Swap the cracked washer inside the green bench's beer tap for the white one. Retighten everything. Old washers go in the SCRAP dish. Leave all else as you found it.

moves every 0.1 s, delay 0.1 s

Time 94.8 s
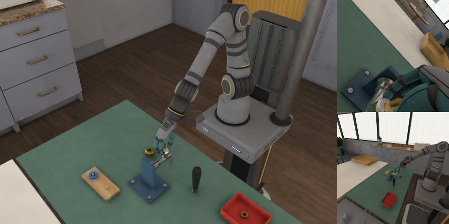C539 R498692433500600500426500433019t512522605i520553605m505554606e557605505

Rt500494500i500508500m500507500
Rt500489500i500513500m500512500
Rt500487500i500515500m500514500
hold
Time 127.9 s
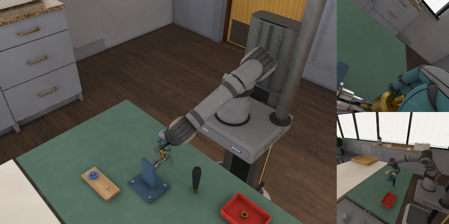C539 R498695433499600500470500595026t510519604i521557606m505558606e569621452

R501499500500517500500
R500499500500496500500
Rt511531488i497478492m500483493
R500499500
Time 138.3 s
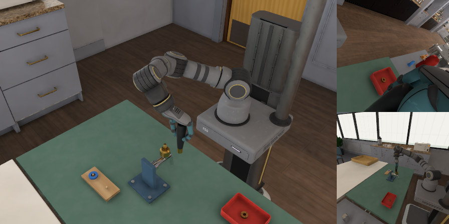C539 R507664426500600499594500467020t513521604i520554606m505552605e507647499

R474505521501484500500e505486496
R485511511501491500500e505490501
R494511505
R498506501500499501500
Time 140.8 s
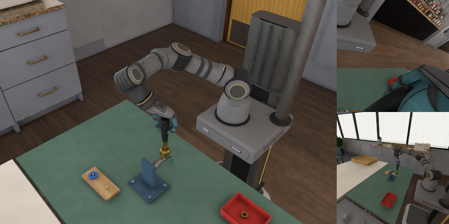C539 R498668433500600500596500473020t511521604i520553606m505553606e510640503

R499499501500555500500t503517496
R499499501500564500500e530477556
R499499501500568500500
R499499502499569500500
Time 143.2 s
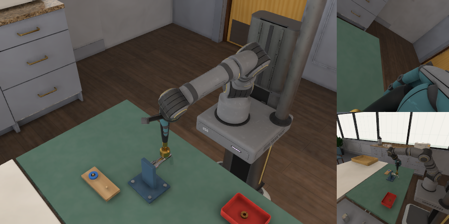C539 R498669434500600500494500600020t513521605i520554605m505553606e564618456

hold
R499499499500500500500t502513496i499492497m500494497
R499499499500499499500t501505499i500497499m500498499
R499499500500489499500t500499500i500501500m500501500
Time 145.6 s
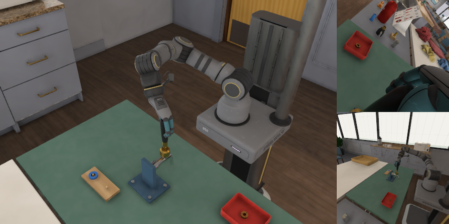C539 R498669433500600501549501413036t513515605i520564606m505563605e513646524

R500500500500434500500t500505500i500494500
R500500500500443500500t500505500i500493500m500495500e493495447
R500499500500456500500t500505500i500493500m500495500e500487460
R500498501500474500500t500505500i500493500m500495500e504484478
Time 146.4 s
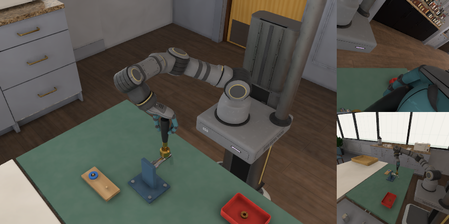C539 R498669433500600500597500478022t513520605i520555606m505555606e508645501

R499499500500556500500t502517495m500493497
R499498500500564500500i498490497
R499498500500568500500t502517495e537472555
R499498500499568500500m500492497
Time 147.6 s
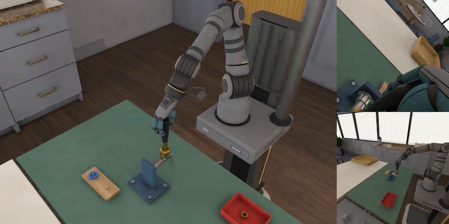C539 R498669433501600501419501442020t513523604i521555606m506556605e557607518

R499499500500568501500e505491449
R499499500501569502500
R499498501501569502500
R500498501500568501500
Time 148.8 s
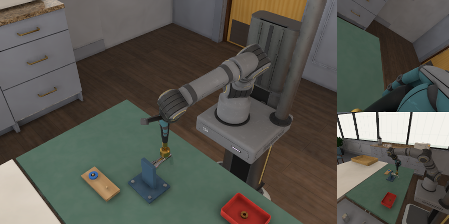C539 R498670433500600500495500600020t513522604i521554606m506555605e564619455

hold
hold
R500498500500501500500t502513497i498492498m500495498
R500498500500499500500t501504499i499497499m500498499
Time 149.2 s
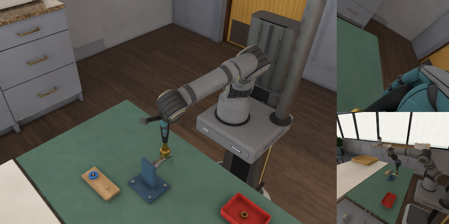C539 R498670433500600500495500600020t514522604i521554606m505555605e564620455

R499498500500489500500t500499500i500501500m500501500e504492509
R499498501500475500500t500499500m500501500
R499498501500458500500t500498500i500501500m500502500
R499499501500444500500t500498500i500502500m500502500e517468551
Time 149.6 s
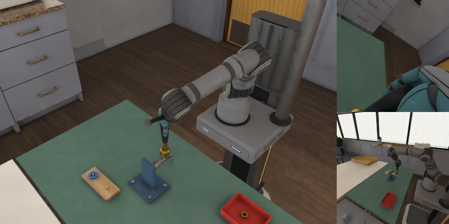C539 R498669433500600500478500598024t514520605i521556606m505556605e566617457

R500499501500436500500t499494500i500507499m500506500
R500500501500433500500t499494500i499508499m500506500
R499501500500432500500t499496500i499506499
R499503499500432499500t499500500e455492596
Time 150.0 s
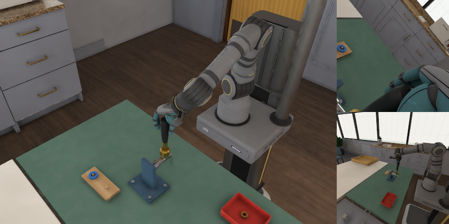C539 R498669434500600500417500556035t514515605i521562606m505562605e570606478

R499502498500432499500t499501500
R499499499500432500500
R499498500499432501500i500499500e457529575
R499499500499432501500
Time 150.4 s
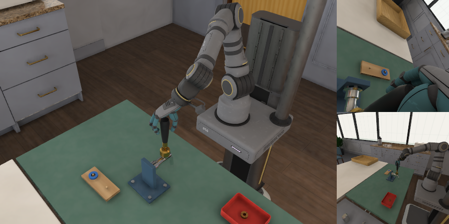C539 R498669433501600501403501476036t513515605i520564605m505563605e554606510

R499499501499433500500
R499500500500433500500
R498501500500432500500
R498501500500432500500
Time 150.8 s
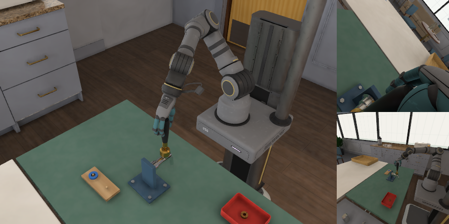C539 R498669433500600501450501413036t513515605i520563605m505563605e536622530

R499501500500432500500e443565487
R500501500500432500500
R500501499500431499500
R500501499500431499500t500503500i500497500m500497500
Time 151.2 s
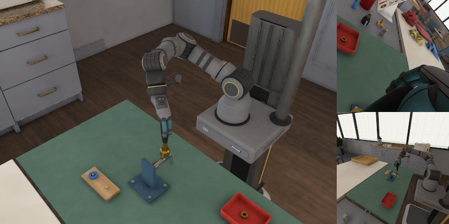C539 R498669433500600501529501404036t513515605i520563605m505563605e516644529

R500501499500431500500t500505500i500495500m500495500e475518439
R500500500500433500500t500505500e486502440
R500499500500443500500t500505500i500495500m500495500e495489448
R500498500500456500500t500505500i500495500m500495500e502481461
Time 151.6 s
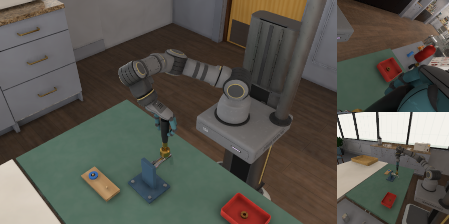C539 R498670433501600500593500463026t513520605i520558605m505558605e506650505

R500498500500475500500t500505500i500495500m500495500e504484478
R500498500500491501500t499500500i500495500m500497500
R500499500500509501500t500506498i499498499m500498499
R500499501500524501500t500513496i499495498m500496497
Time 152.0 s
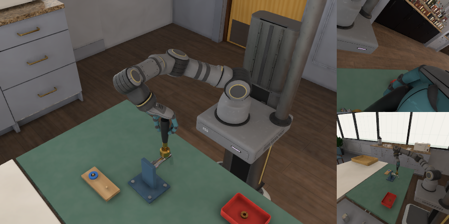C539 R498669433500600500598500481023t513520605i520555606m505555606e507646500

R499499501500542500500t501519495i499493498m500493497
R499499500500556500500t501517495i499493498
R500498500500564500500i499492498m500492497
R500499500499567500500
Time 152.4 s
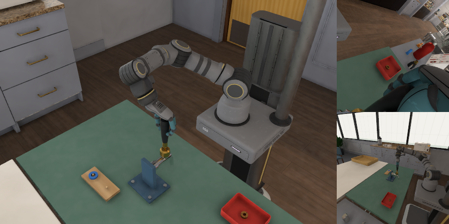C539 R498670433500600501578501437020t513523604i520555605m505556605e510643511

R499499500499568500500
R499498500499569500500
R499498500499569500500
R499498500499568500500e575440496
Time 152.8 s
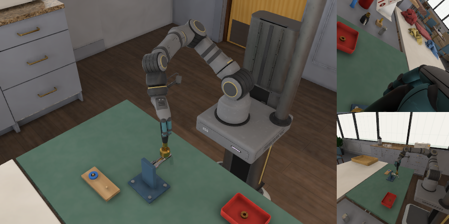C539 R498670433500600501497501400020t513523604i521555605m506556605e531625529

R499498500499568500500e577443477
R499498500500568500500
R499499500500568500500e560464452
R499500500500568500500t503516495e536477453
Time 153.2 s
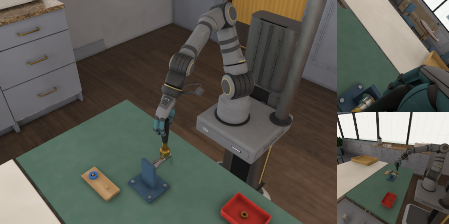C539 R498670433501600500432501426020t513523604i521555606m506556605e551611523

R499500500500568500500e514487455
R499500500500568501500e506491449
R499499501500568501500
R499498501500569502500
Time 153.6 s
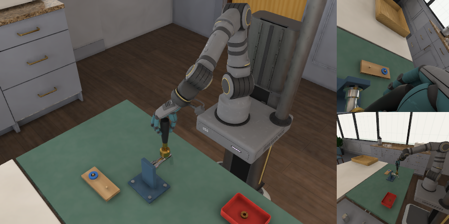C539 R498670433501600500400501499020t514523604i521555605m506555605e559604506

R499498501500569501500
R499498500500568501500e525521411
R499499500500568500500
R500499500500565500500e493535431
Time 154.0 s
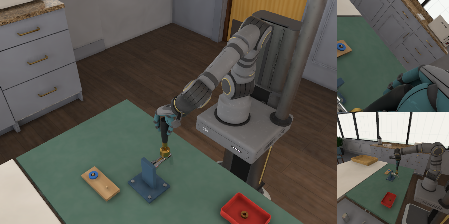C539 R498670433500600500432500573020t514522604i521555605m506555605e569606478

R500499500500556500500
R499499501500543499500
R499499501500526499500
hold
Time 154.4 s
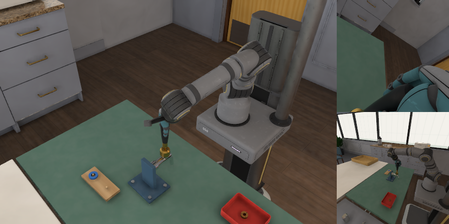C539 R498670433500600500489500599020t514522604i521555605m505555605e565617457

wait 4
R500498501
hold
hold
R500498502500501500500t500508498i499496499m500496499
R500498502500500500500t499500500i500499500m500499500
R500498501500490500500t500499500i500501500m500501500
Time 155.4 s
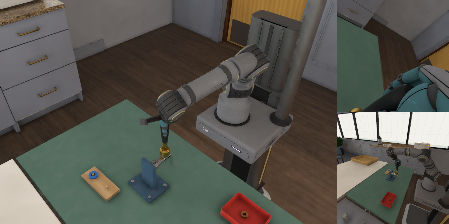C539 R498670433500600500495500600021t514522604i521555605m505555605e564619455

R499498501500475500500t500499500i500502500m500502500e511484518
R499498501500457500500t500499500i500503500m500503500
R499498501500444500500t500498500i500503500m500503500e516467553
R500499501500436500500t499495500i500507500m500506500
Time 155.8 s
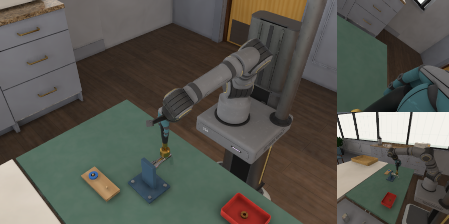C539 R498669434500600500471500596026t514519605i521557606m506557605e567615460

R500500500500433500500t499495499
R499501500500432500500i499504500
R499502499500432500500t499499500e460492594
R499502499499432500500t499501500
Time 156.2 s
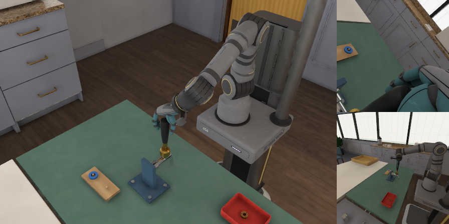C539 R498669434500600501407500537037t513514604i520563606m506563605e562604495

R499499499499432500500e459517582
R499498500499433500500
R499498500500433500500
R499499500500432500500
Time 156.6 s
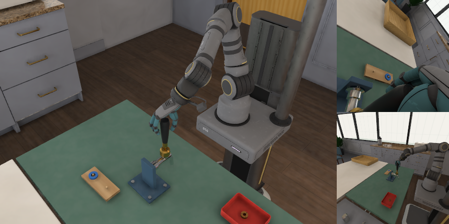C539 R498670433501600500406501467036t513515604i520564606m506563605e551608516

R499500500500432500500
R499501500499432500500
R499501500499432500500
R499502500500432500500
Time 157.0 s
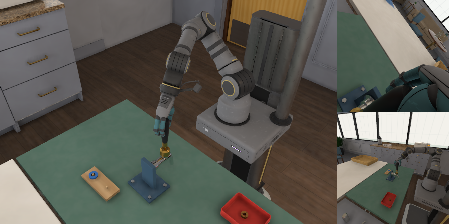C539 R498669434500600501459501409036t513515604i520564606m506563605e531627532

R499502500500431500500e450553470
R499501499500431500500
R500501499500431500500t500503500i500496500m500497500
R500500499500432500500t500505500i500494500m500495500e474519440
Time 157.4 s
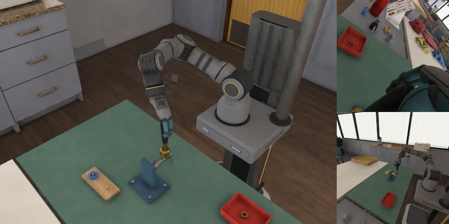C539 R498669434500600500539500408036t513515604i520564606m506563605e513647525

R501500500500434500500m500495500
R500499500500443500500t500504500i500494500m500495500e493494448
R500499500500456500500t500504500i500494500m500495500e501483461
R500497501500474501500i500494500m500495500
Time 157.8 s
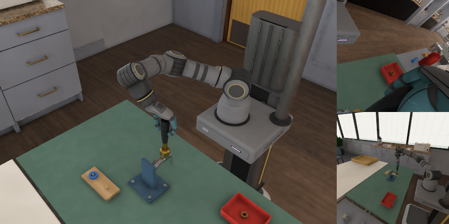C539 R498670433501600500593499463026t513519604i520557606m506558605e506651505

R500498501500491501500t500501500i500498500m500499500e505486495
R499498501500509501500t500507498i499496498m500497498
R499499501500525500500t501513496i499494497m500495497e507486524
R499499500500542500500t501516496i499492497m499492497
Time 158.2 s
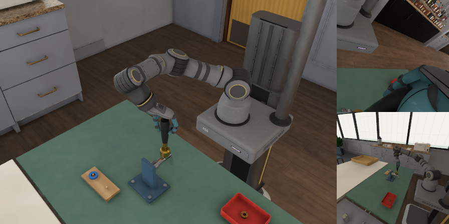C539 R498670433500600500597500478022t513521604i520555606m506556605e508645503

R499499500500556500500
R499498500500565500500t502515496i499491498e527478558
R499498500500568500500m500492497
R499498500499569500500
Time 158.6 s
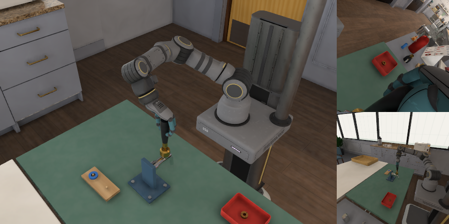C539 R498670433500600501571501430021t512522604i520555605m505556605e513640517

R499498500499569500500i498490497
R499498501499569500500
R499498501499568500500
R499498501499568501500e578444476
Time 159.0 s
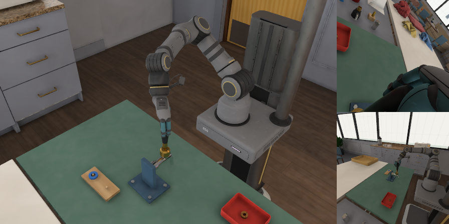C539 R498670433500600501487501401021t513522604i521555606m505556605e538619528

R499498501499568501500
R499500501500569500500e556467455
R499501501500569499500e532480455
R499500501500569500500e512488456
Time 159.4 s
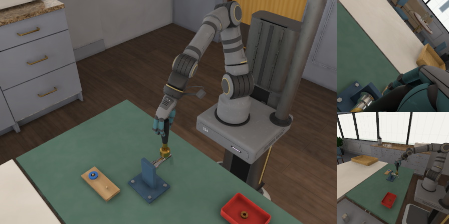C539 R498670433501600501419501441020t513523604i521555606m505556605e559606514

R499499501500569501500e506491449
R499499501500569502500
R499499502500569502500
R500498502501569502500
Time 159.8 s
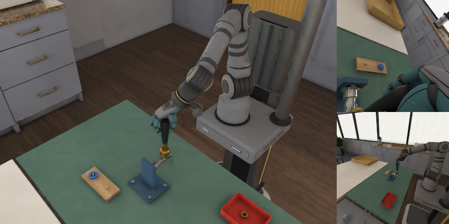C539 R498670433502600500400502509020t514522604i521555606m505555605e560604500

R500498502501568501500
R500499501501568501500
R500499501500566500500e495536429
R500499501500556500500
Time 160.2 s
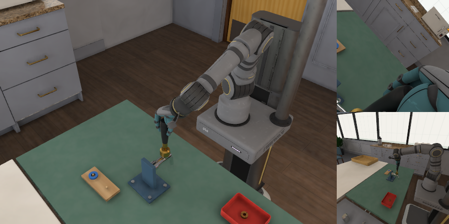C539 R498670434500600500439500579021t514521604i521554605m505554605e570609470

R500499501500544500500
R500499501500526500500
hold
hold
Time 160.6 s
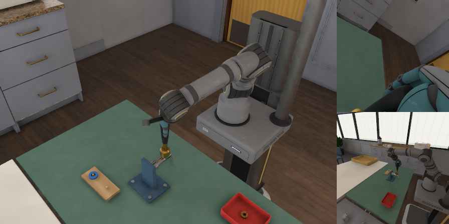C539 R498670433500600500492500600020t513521604i520554605m505555605e565619455

R500499501500501500500
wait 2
R500499501500501500500t501512497i499493498m500495498
R500499501500499500500t500504499i499498499m500498499
R500499501500489500500t500499500i500501500m500501500e504493509
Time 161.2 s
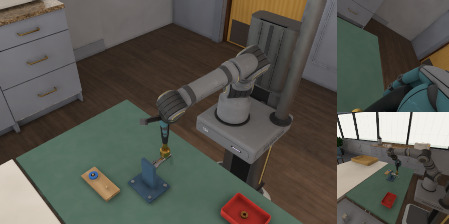C539 R498670434500600500496500600021t513521604i521554605m505555605e565620455

R500499501500475500500t500499500m500501500
R500499501500458500500t500498500i500502500m500502500
R499499501500444500500t499498500i500502500m500503500e516468550
R499499501500436500500t499495500i500507500m500506500
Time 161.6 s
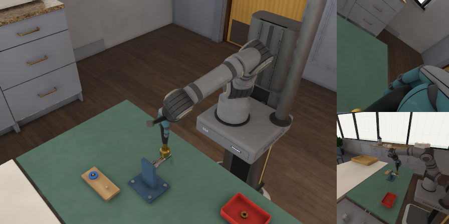C539 R498670434500600500463500593025t514518604i521556605m505556605e570613464

R499499500500433500500i500507500m500506500
R500501500500432500500
R500502499500432500500t499500500e455491596
R499502499500432500500t500501500
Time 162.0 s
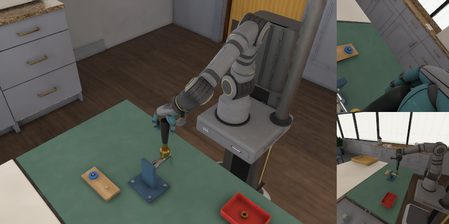C539 R498670434500600500412500547036t513514604i521563605m505562605e567604486

R498499499500432500500
R499498499499432500500
R499499500499433500500
R499499500499433500500
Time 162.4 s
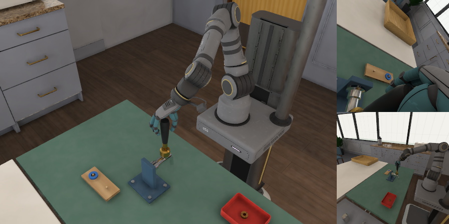C539 R498670433501600500410501457035t513515604i521563605m505563605e546612522

R499500501500433500500
R498500500500432500500
R499501500500431500500
R499501499499431500500
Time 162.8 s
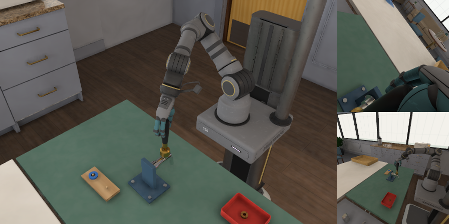C539 R498670434500600501459501409035t513515604i521563605m505563605e530628533

R500502499499431500500
R500501499500432500500e459541456
R500501500500432500500t500503500i499497500m500498500
R500500500500432500500t500505500i499494500m500495500
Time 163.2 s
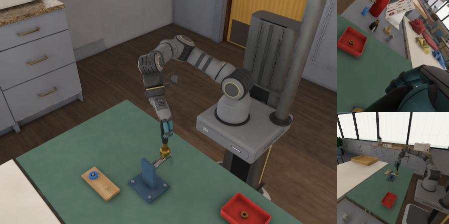C539 R498670433500600500539500408035t513515604i521563605m505563605e513647525

R500500500500433500500t500505500e486500440
R500499500500443500500t500505500i500494500m500495500e495487449
R500498500500456500500t500504500i500494500m500495500e502481462
R500498500500474501500t500499500i500494500
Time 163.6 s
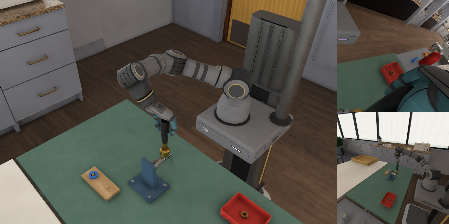C539 R498671433501600500593499463025t513520605i520558605m505558605e506650505

R500498500500491501500t500501500i500499500m500499500e504487493
R499499500500509501500t500508498i500497499m500498499
R499499501500525501500t500515496i499495498m500496498
R499499501500542500500t501518495i499492497m500493497
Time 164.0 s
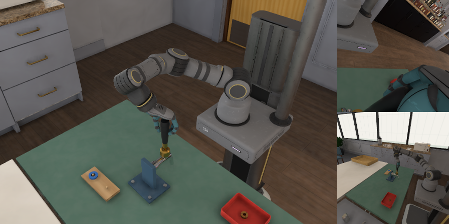C539 R498670433500600500598500481023t513520605i520555606m505556605e507646501

R500499500500555500500
R499499500500564500500i499491497m499492497e526480557
R499498500500567500500
R499498500499568500500
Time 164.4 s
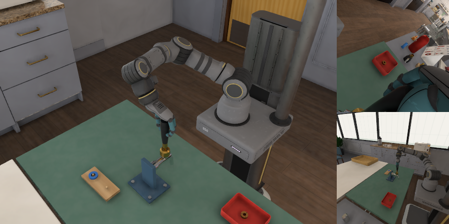C539 R498671433500600501571501430020t512523604i521555605m506556605e513641517

R499498500499569500500
R499498501499569500500
R499498501499569500500e575440496
R499498501499568501500e577443476
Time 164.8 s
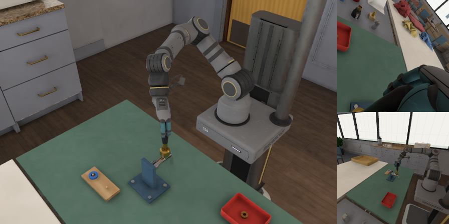C539 R498670433500600501497501400020t513523604i521555605m505556605e531625529

R499498501499568501500
R499499500500568500500e560463451
R499501500500568500500i497489497m500491497e535477452
R498500501500568500500e514487454
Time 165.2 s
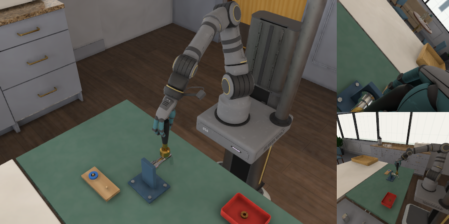C539 R498671433501600501419501442020t513523604i521556605m505556605e559606514

R498499501500568501500e506491448
R499499501500569501500
R499498502501569502500
R500498502501569502500
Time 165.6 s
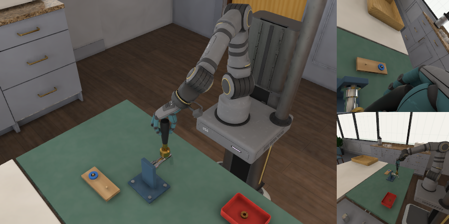C539 R498671433502600500400502509020t514522604i520555605m505555605e561604500

R500498501501568501500m500494497e524522412
R500499501500568501500
R500499501500566500500e493535431
R500499501500556500500
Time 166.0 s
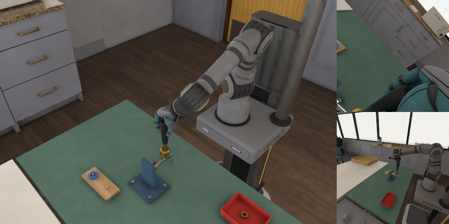C539 R498671433499600500448500585020t514521605i520554605m505554604e569612465

R500499501500543499500
R500499501500526499500
hold
hold
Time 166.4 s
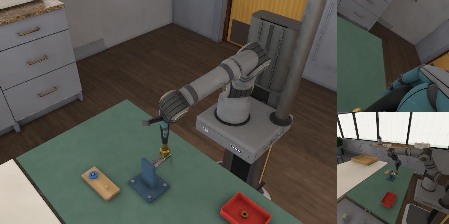C539 R498671433500600500492500600020t513522604i520554605m505555604e565618456

hold
hold
R500499501500501500500t500509498i499496499m500497499
R501498501500500500500t499500500i500499500m500499500
R500498501500490500500t500499500i500501500m500501500
